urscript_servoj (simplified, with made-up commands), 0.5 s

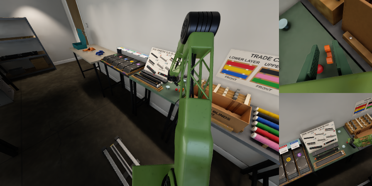R joints 11 40 111 95 -42 138, 835 -315 969, 19 -71 -68, -97 -25 0, 31. Torso joints 626. Base. Camera 25 191 1558, 77 -3 -63, -4 -100 0
servoj([0.1939, 0.6895, 1.9328, 1.6566, -0.7270, 2.4058])
rq_move(179)
set_torso([0.626])
set_base([0.000, 0.000, 0.0000])

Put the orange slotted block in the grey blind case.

servoj([0.1926, 0.7214, 1.9422, 1.6109, -0.7250, 2.4677])
set_base([0.000, 0.000, -0.0001])
